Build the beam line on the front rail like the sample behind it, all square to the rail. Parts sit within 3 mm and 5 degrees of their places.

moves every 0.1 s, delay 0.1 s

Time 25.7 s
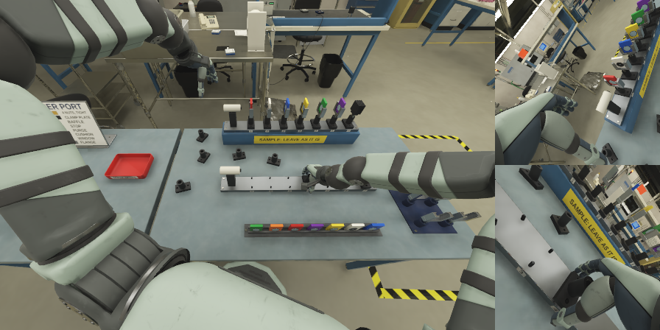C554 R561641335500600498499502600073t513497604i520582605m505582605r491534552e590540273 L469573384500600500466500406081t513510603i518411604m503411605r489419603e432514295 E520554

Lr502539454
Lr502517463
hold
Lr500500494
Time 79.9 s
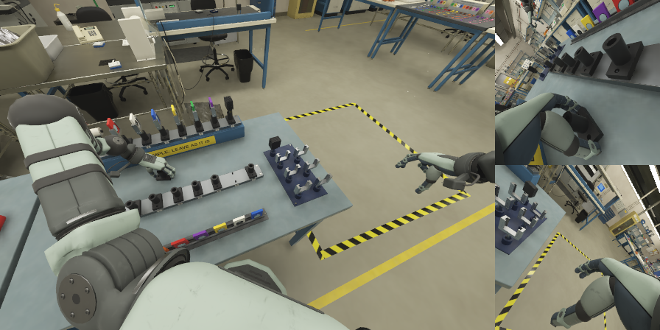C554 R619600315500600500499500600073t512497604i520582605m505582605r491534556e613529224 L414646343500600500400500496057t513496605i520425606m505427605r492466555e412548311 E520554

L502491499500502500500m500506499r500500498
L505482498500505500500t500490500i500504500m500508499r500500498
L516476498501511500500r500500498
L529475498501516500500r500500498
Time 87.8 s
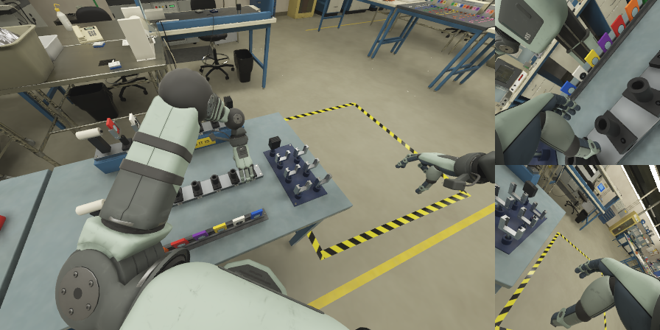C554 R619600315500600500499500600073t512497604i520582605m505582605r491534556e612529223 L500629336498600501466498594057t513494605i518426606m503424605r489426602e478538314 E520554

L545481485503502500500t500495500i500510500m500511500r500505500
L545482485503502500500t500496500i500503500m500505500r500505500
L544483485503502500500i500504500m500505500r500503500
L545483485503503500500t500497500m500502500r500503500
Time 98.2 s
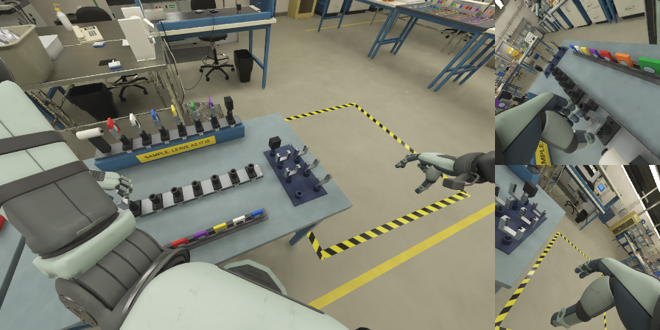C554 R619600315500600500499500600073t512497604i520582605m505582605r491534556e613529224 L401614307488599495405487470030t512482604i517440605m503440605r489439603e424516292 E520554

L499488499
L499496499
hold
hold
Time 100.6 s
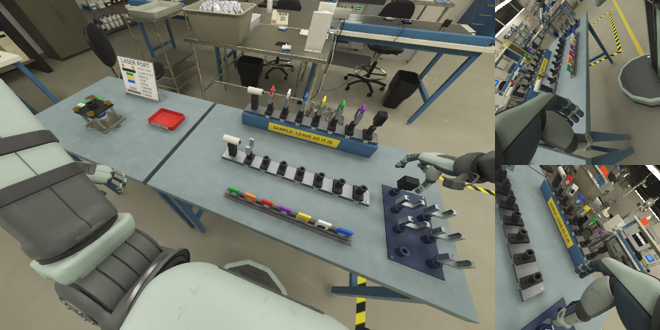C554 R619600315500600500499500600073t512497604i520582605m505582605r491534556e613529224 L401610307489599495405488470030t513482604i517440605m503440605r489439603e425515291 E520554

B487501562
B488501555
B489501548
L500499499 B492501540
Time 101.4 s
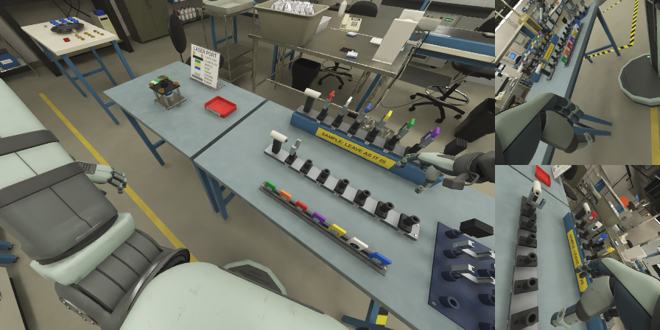C554 R619600315500600500499500600073t512497604i520582605m505582605r491534556e613529224 L401610307489599495405488470030t513482604i517440605m503440605r489439603e425515291 E520554

hold
hold
hold
hold
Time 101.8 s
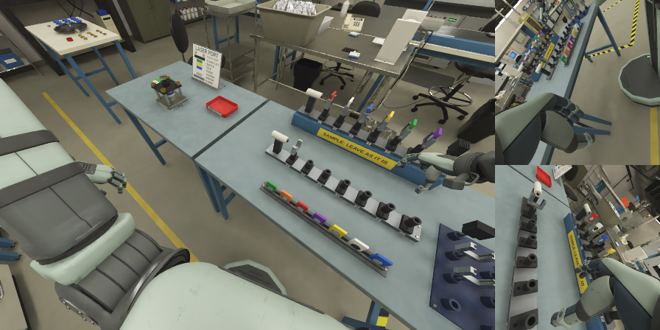C554 R619600315500600500499500600073t512497604i520582605m505582605r491534556e612529224 L401610307489599495405487470030t513482604i517440605m503440605r489439603e424515291 E520554

hold
E488499
E463498
E429496
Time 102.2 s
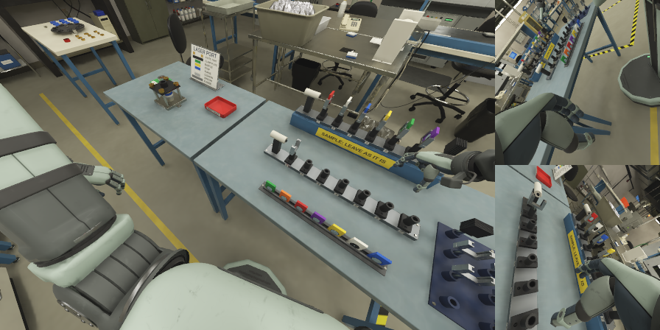C554 R615600320500600500494500600073t512497604i520582605m505582605r491534556e613529229 L397610302489599494407488465030t513482604i517440605m503440605r489439603e422515287 E517553

E397494
E372493
E359493
E360493
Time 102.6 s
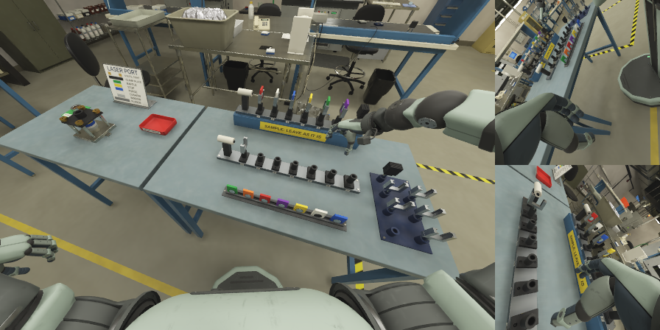C552 R560600363500600500448500585073t512497604i520582605m505582605r491534556e601530282 L377610244493599490434488426030t513482604i517440605m503440605r489439603e405515242 E489552

E374493
E400495
E434497
hold
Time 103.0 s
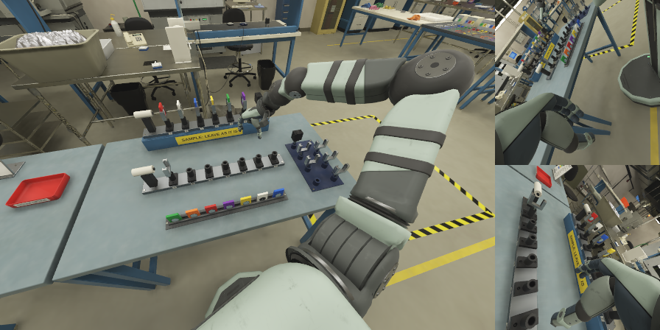C551 R493601375500600500415500552073t512497604i520582605m505582605r491534556e567530321 L385611185498599488476488404030t513482604i517440605m503440605r489439603e411516197 E462550

hold
hold
hold
hold
hold
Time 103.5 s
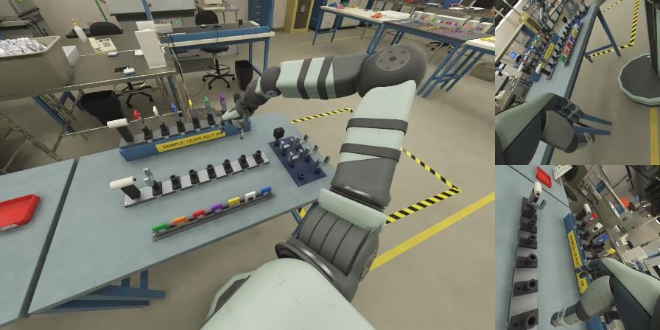C551 R486601374500600500412500548073t512497604i520582605m505582605r491534556e562530325 L387611180499599487480488403030t513482604i517440605m503440605r489439603e413516192 E459550

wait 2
Rt500498500i499502500m500501500r500499507
Rt500495499i498505499m499504500r499504527
Rt500494499i498506499m498506500r498530544
Rt500495499i498505499m498506500r499555538
Rm499504500r500552520
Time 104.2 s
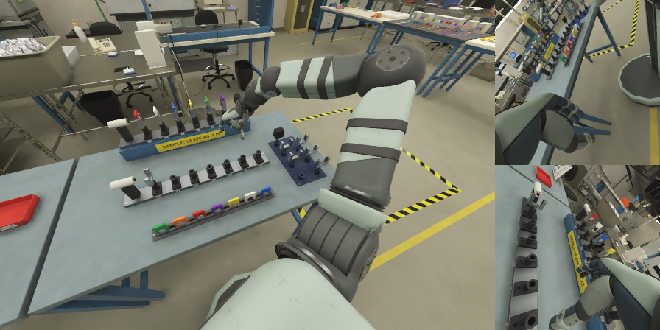C551 R486601374500600500412500548081t512491604i518589604m504588605r492557600e562530325 L387611180499599487480488403030t513482604i517440605m503440605r489439603e413516192 E459550

Rr498528503
Rr499512498
Ri500499500m500499500r499502499
R509501499500502500500t500503501i500496501m500496500r500498499
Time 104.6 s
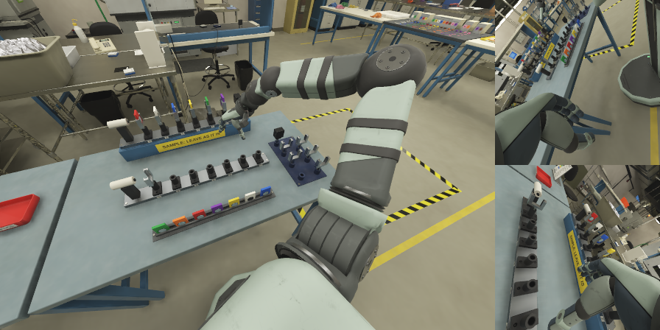C551 R486601374500600500412500548081t512490603i517589604m503589605r490588602e562530325 L387611180499599487480488403030t513482604i517440605m503440605r489439603e413516192 E459550

R519503499500505500500t500507501i500493501m500493500r500493500
R528504498500507500500t500510501i500491501m500490500r500490500
R533506497500507500500t500511500i500490500m500489500r500489500
R533506498500508500500t500511500i500489500m500489500r500489500e532521496
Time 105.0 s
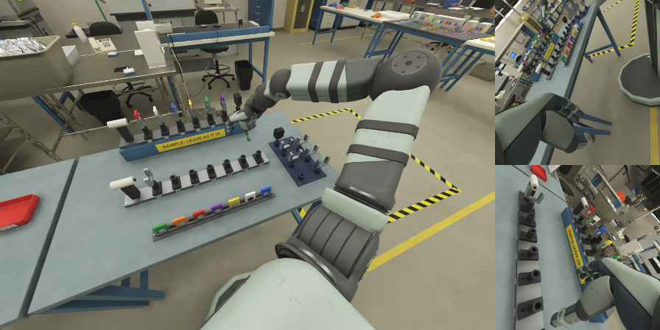C551 R496603374500600500417500555067t512500605i517579605m503579605r490578602e571532322 L387611180499599488480488403030t513482604i517440605m503440605r489439603e413516192 E459550

R532507498500508500500t500511500i500489500m500489500r500489500e540551506
R532506498500508500500t500511500i500489500m500489500r500489500e539569509
R533506499500508500500t500503500i500499500m500499500r500496500e528566505
R533506499500508499500t501507500i500497500m500499500r500497500e520556500
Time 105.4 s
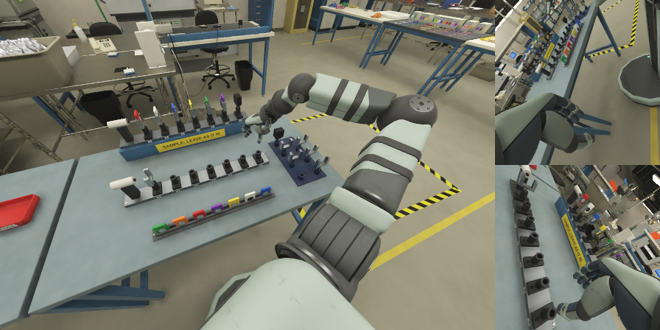C551 R510606374499600500424499565044t512511605i517567605m503567605r490566602e586557324 L387611180499599487480488403030t513482604i517440605m503440605r489439603e412516192 E459550

R530505498500507499500t500501500i500498500m500498500r500498500
R527504498500506499500t500504500i500495500m500495500
R525503498501506499500t500499500i500499500m500498500
R526505498500506499500t500505500i500497500m500499500e508524492
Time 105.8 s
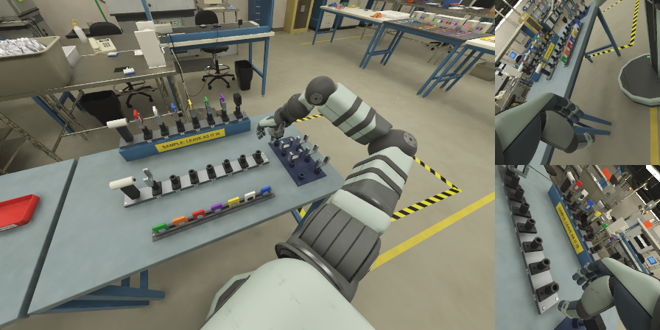C551 R522608373500600500431500572039t513514605i517564605m503565605r490564602e591575322 L387610180499599488480488403030t513482604i517440605m503440605r489439603e413516192 E459550

R525505498500506500500t500502500i500498500m500498500e510511490
R525505498500506500500t500503500m500498500e512506487
R523503498500506500500t500500499e511506487
R523503499500506500500t500499500e510503488
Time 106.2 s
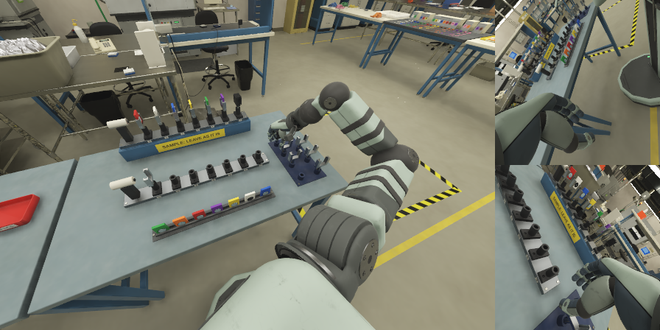C551 R532611373500600500437500578034t513516605i517563605m503563605r490564602e595580317 L387611180499599487480488403030t513482604i517440605m503440605r489439603e412516192 E459550

R524504499500506499500t500499500e510504487
R535508498500509499500e514507480
R544512498501511500500e518511471
R542514497501510500500e516509472
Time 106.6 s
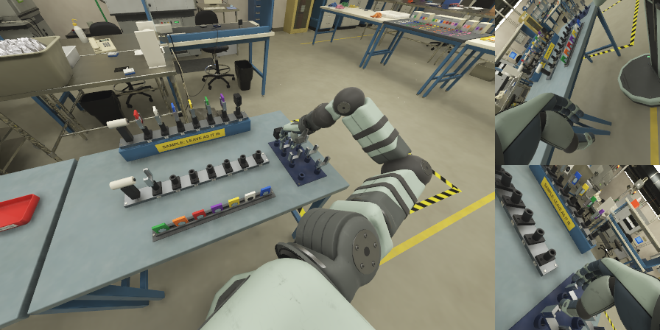C551 R547614372500600500448500585035t513515604i517563605m503563605r490564602e601583308 L387610180499599487480487403030t513482604i517440605m503440605r489439603e413516192 E459550

R530511497500508500500e512503478
R515507499e506499489
Re502497497
hold
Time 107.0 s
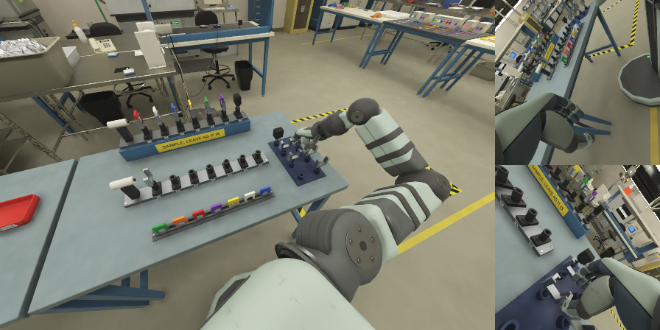C551 R555618372500600500454500589035t513515604i517563605m503563605r490564602e604583302 L387610180499599487480488403030t513482604i517440605m503440605r489439603e412516193 E459550

Re501496499
hold
R501500498
hold
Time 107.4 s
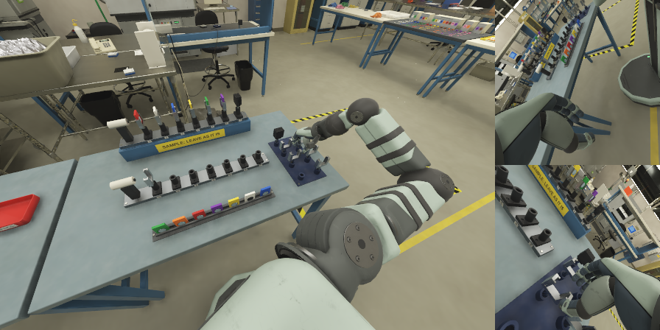C551 R555618372500600500454500589035t513515604i517563605m503563605r490564602e605582302 L387611180499599487480487403030t513482604i517440605m503440605r489439603e412516193 E459550

hold
R496507500e501496499
R493516500501498500500t500502500i500498500m500498500r500498500e502494497
R495525499t500505500i500495500m500495500r500495500
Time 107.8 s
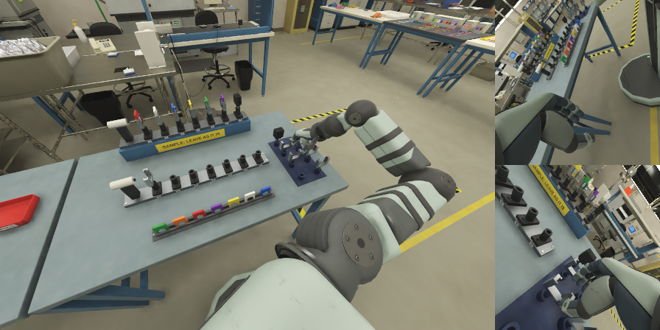C551 R553621373500600500453500588035t513516604i517562605m503563605r490563602e605581301 L387611180499599487480487403030t513482604i517440605m503440605r489439603e412516193 E459550

R499530499i500495500m500495500r500495500
R501525499t500505500m500495500r500495500
R501516499i500498500m500499500r500495500
R500508499t500507498i500495499m500498499r500494500
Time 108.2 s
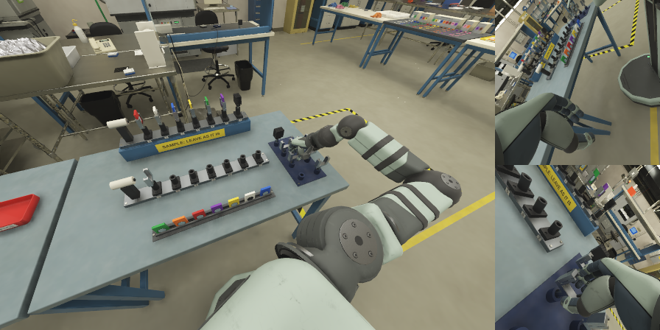C551 R553632373500600501452500588024t513521605i517557605m503558605r490557602e606582299 L387610180499599487480487403030t513482604i517440605m503440605r489439603e412516193 E459550

Rt500502500i500497500m500497500r500498500
R500500499t500503500i500495500m500495500r500497500
Rt500502501
Rt500501500i500499500m500499500
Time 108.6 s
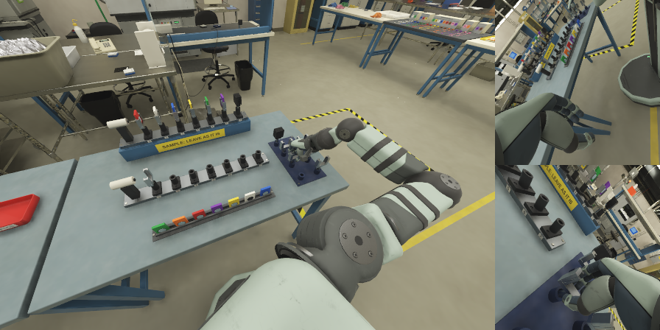C551 R553633373500600501452500588017t513524604i517553605m503554605r490554602e606582299 L387610180499599487480487403030t513482604i517440605m503440605r489439603e412516193 E459550

Rt500503499i500498499m500500499r500495500
Rt500507498i500496498m500499499
Rt501509497i500494498m500498499
R500497499r500498499
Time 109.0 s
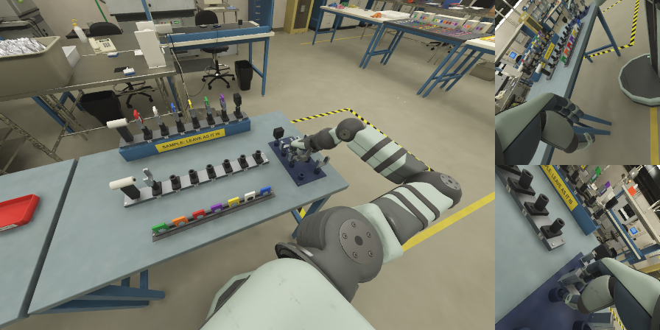C551 R553633373500600501452500588013t513526604i517552605m503553604r490550603e606582299 L387610180499599487480487403030t513482604i517440605m503440605r489439603e412516193 E459550

R500490499t501509498i500494499m500498500r500497499
R500482499t500508498
R496474498500497500500i500493498r500498499
R490470497500493500500t500509498i500492498m500498500
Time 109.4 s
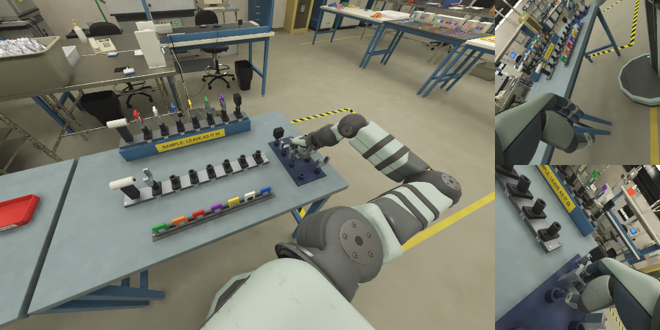C551 R552626372500600501451499587013t513527604i517552605m503551605r489549602e605581300 L387610180499599487480487403030t513482604i517440605m503440605r489439603e412516193 E459550

R476474496499488500500t500510497
R464480494499483500500
R457485493500481500500
R455489492500481500500
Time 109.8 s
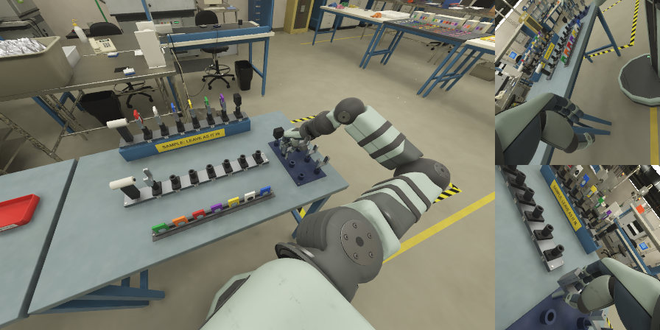C551 R538617370500600500433500574012t513527604i518551605m503551605r489549602e601578309 L387610180499599487480487403030t513482604i517440605m503440605r489439603e412516193 E459550

R455492492500482500500
R455492492500482500500
R455493492500481501500
R455494492500481501500
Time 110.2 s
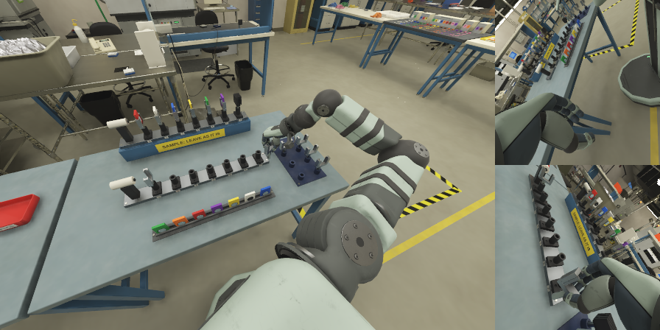C551 R518614367500600500415500553012t513527604i518551606m503551605r489549602e593573320 L387610180499599487480487403030t513482604i517440605m503440605r489439603e413516193 E459550

R455495492500482500500
R455495492500482500500
R455496493500481500500
R454496493500481501500
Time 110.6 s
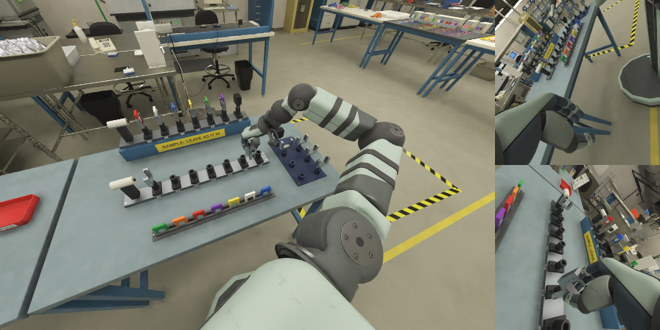C551 R499612364500600500404500527012t513527604i518551606m503551605r489549602e581568330 L387610180499599487480487403030t513482604i517440605m503440605r489439603e413516192 E459550

R455496492500482501500
R455496492500481500500t499510497m500498499r500499500
R455497493500481500500
R455497493500482501500e455494515
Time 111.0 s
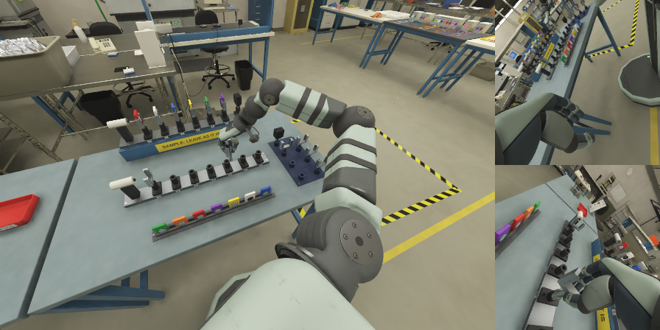C551 R479611361501600500400501499012t513527604i518551605m503551605r489549602e564563338 L387610180499599487480487403030t513482604i517440605m503440605r489439603e413516192 E459550

R454497492500482501500e452494512
R455497492500482500500e449493509
R455497493501482500500
R457499493501482501500
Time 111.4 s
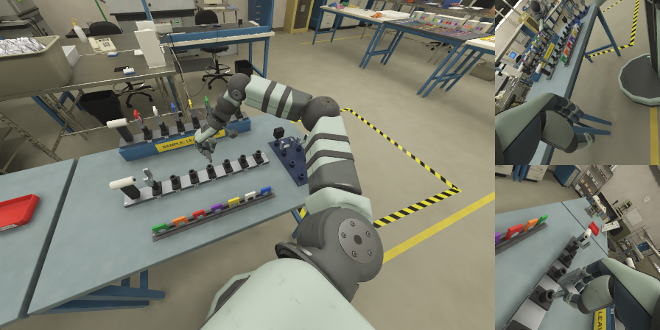C551 R459610358500600500404500472012t513527604i518551605m503551605r489550602e543560342 L387611180499599487480487403030t513482604i517440605m503440605r489439603e413516192 E459550

R463502494500484501500
R472503495500488500500
R486505497501494500500
R497506499
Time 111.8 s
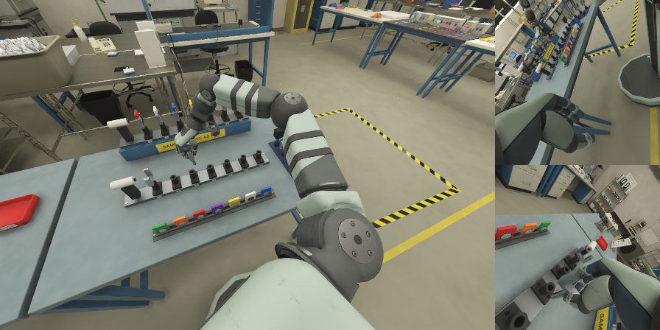C551 R447612356500600501410500455012t513527604i518551605m503551605r489550602e527558341 L388611179499599487480488403030t513482604i517440605m503440605r489439603e414516192 E459550

R503506500
R503503500
R501502499
R501501499
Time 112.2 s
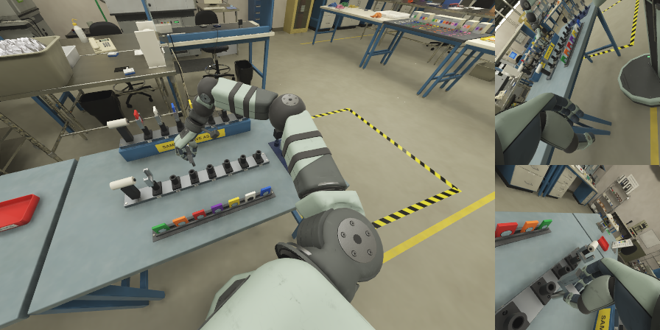C551 R446614356500600501410500456012t513527604i518551605m503551605r489550602e527559341 L387611179499599488480488403030t513482604i517440605m503440605r489439603e413516192 E459550

hold
hold
R501500500
hold
hold
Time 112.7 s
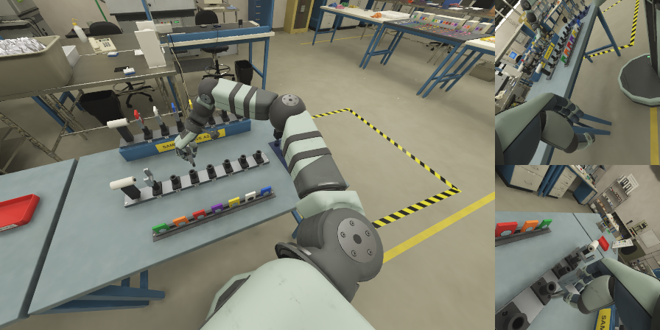C551 R447614357500600501410500456012t513527604i518551605m503551605r489550602e527559341 L387611179499599488480488403030t513482604i517440605m503440605r489439603e413516192 E459550

Rt501509497m500497498r501497499
R501499498499500500500
R499499495
R497499492499499501500
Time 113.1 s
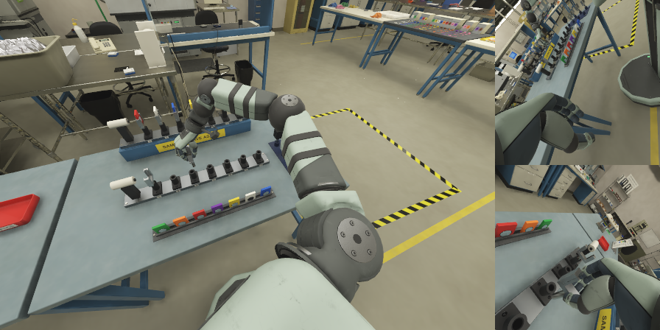C551 R446614356500600500410500456012t513526604i518551605m503550604r490549602e527559341 L387611179499599488480488403030t513482604i517440605m503440605r489439603e413516192 E459550

R496499490
R496500490
hold
R500499497
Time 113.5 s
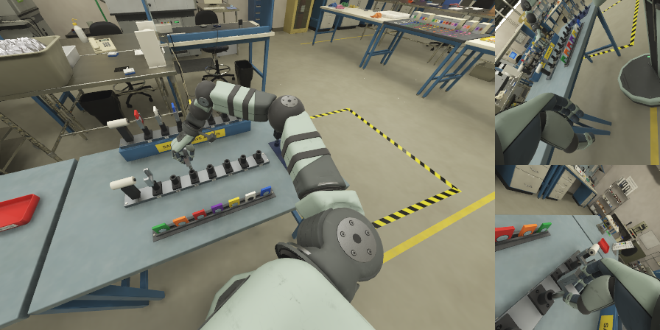C551 R444615352499600499411499455012t513526604i518551605m503550604r490548602e526560341 L387611179499599488480488403030t513482604i517440605m503440605r489439603e413516192 E459550

hold
R501499499
Rt500510497r500499500
hold
hold
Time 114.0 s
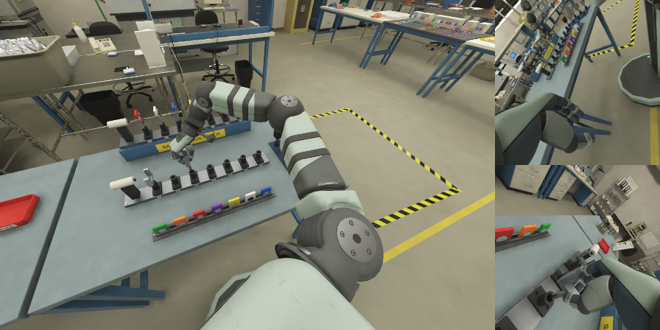C551 R444615352499600499411499455012t513526604i518551605m503550604r490549602e526560341 L387611179499599488480488403030t513482604i517440605m503440605r489439603e413516192 E459550

R501505500499500500500
R501510500498500500500
R501512500
R501509499
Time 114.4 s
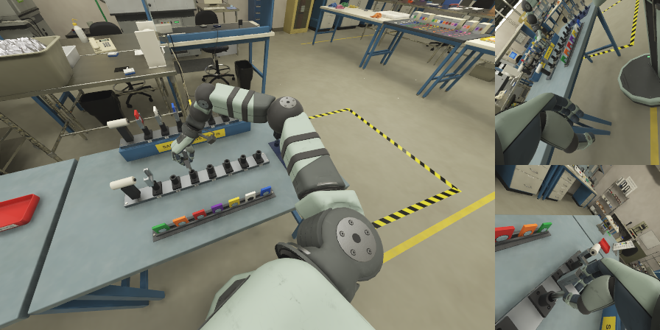C551 R444617352499600498411498455012t513526604i518551605m503550604r490549603e526562341 L387611179499599488480488403030t513482604i517440605m503440605r489439603e413516192 E459550

R502505499
hold
hold
hold
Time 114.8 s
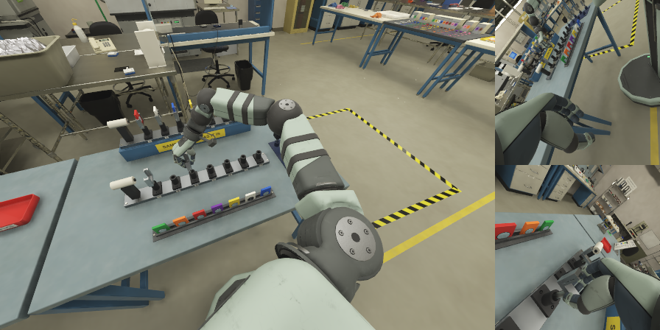C551 R444620352499600498411498455012t513526604i518551605m503550604r490549603e526562341 L387611179499599488480488403030t513482604i517440605m503440605r489439603e413516192 E459550

hold
R501508499
R501516499501500500500
R502517499
R502512499t500508498i499495498m500499500e500510502
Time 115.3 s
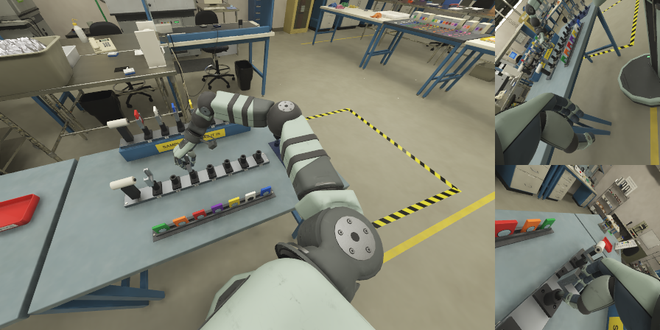C551 R444624352500600498411499455012t513526604i518551605m503550604r490549603e526565342 L387611179499599488480488403030t513482604i517440605m503440605r489439603e413516192 E459550

R502507500t500503500i500498500r500499500
R501502500t500499500i500501500m500501500r500501500
hold
Rt500499500i500501500m500501500r500502500
